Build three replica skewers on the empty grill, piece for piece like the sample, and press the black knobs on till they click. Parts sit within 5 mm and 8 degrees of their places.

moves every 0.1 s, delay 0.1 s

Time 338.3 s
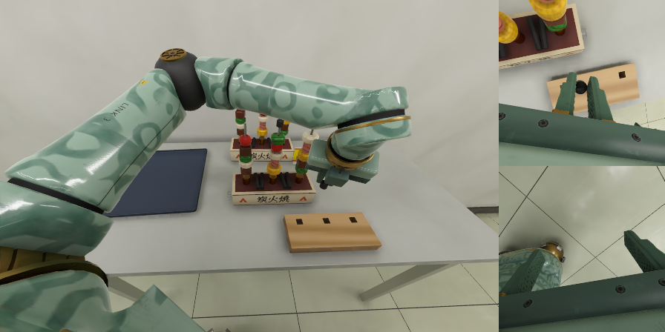C542 R626674231500600500586500450110e614580170 L545574321516591538593500463016e471522327 E530542

L455472520500487500500
L455471520500487500500
L455471519500487501500
L456471519500488501500
L455471519500489501500
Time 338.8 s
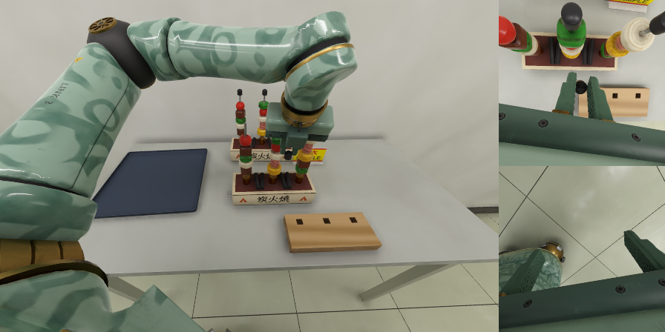C542 R626674231500600500586500450110e614580170 L522560331507591541599500485016e450513329 E530542

L456471519500490500500
L457472519500490500500
L462476516499492501500
L472482512500495501500
L484489507500497501500
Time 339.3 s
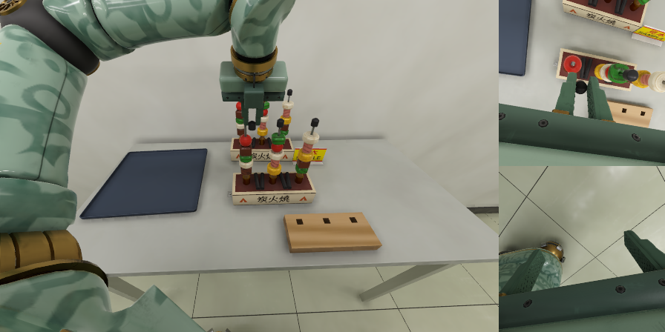C542 R626674231500600500586500450110e614580171 L501546340500591540600499501016e430507325 E530542

L493495503
hold
hold
hold
L500500505
L500501511
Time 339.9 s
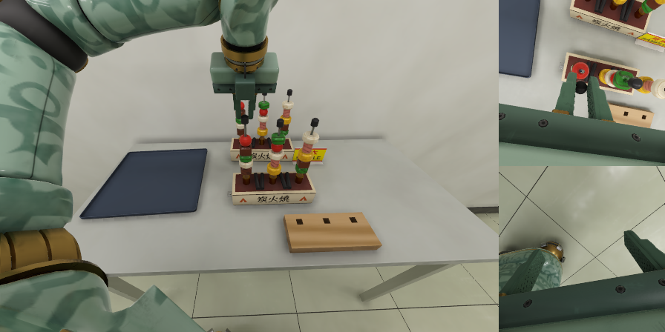C542 R626674231500600500586500450110e614580171 L498544342499591541600500503016e427506324 E530542

L499502513
L499502511
L499502506
L500503502
L500505500
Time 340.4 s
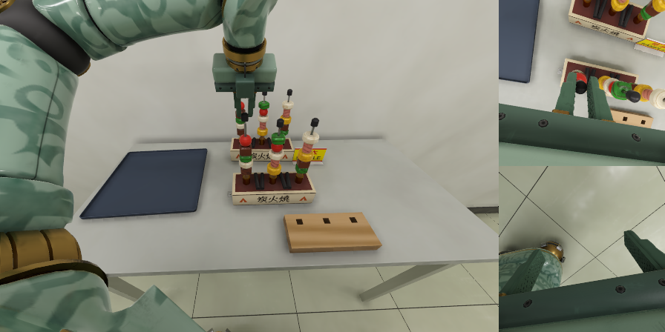C542 R626674231500600500586500450110e614580170 L498545347499591540600500503016e427508324 E530542

L500506499
L500506499
L500505499
L499503499
hold
